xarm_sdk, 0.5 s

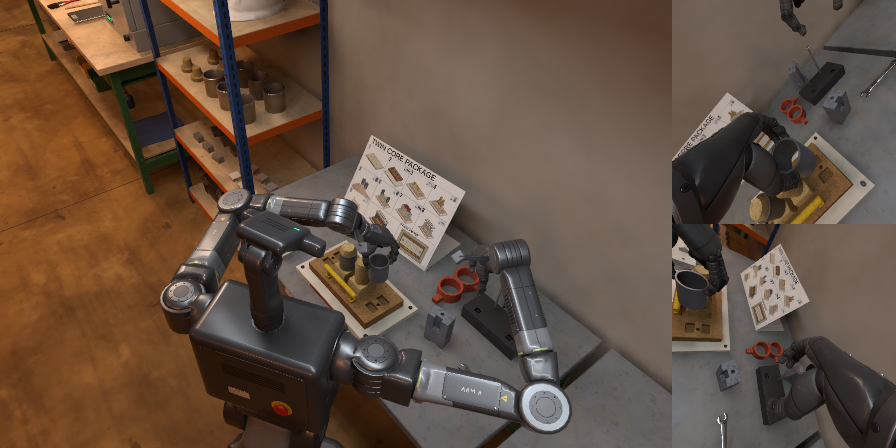R 373 -391 1165, 0 0 -100, 95 31 -1, 56, tips 15 11 125, 24 82 126, 7 82 126, -10 41 66, -21 39 59. L 399 -128 1106, 0 -1 -100, -66 75 -1, 49, tips 15 -14 124, 24 -78 125, 6 -78 125, -10 -43 56, -22 -42 51. Base. Camera -564 -357 2185, 68 25 -69, 34 -94 0
right.set_servo_cartesian([373.0, -390.8, 1165.3, -179.7, 0.1, 107.9])
right.set_gripper_position(500)
right.move_thumb(15.0, 10.7, 124.6)
right.move_index(23.8, 81.9, 125.7)
right.move_middle(6.7, 82.4, 125.6)
right.move_ring(-9.8, 40.5, 65.7)
right.move_little(-21.0, 39.3, 59.4)
left.set_servo_cartesian([398.6, -127.5, 1105.7, -179.6, 0.0, -138.8])
left.set_gripper_position(432)
left.move_thumb(15.5, -14.3, 124.1)
left.move_index(23.9, -78.3, 125.1)
left.move_middle(6.4, -77.9, 124.9)
left.move_ring(-9.8, -43.0, 55.8)
left.move_little(-21.7, -41.6, 50.8)
base.move(0.0, 0.0, 0.0)

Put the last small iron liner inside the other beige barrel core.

right.set_servo_cartesian([373.6, -390.3, 1165.4, -179.7, 0.1, 107.9])
right.set_gripper_position(503)
right.move_thumb(15.1, 10.4, 124.5)
right.move_index(23.7, 82.0, 125.7)
right.move_middle(6.7, 82.5, 125.6)
right.move_little(-21.5, 39.3, 59.1)
left.set_servo_cartesian([455.2, -64.4, 1098.6, -180.2, 0.0, -124.5])
left.set_gripper_position(304)
left.move_thumb(16.3, -31.6, 121.2)
left.move_index(22.8, -69.0, 123.9)
left.move_middle(6.3, -68.8, 122.8)
left.move_ring(-9.9, -43.3, 55.6)
left.move_little(-21.0, -40.8, 51.4)
base.move(0.0, -0.1, 0.0)
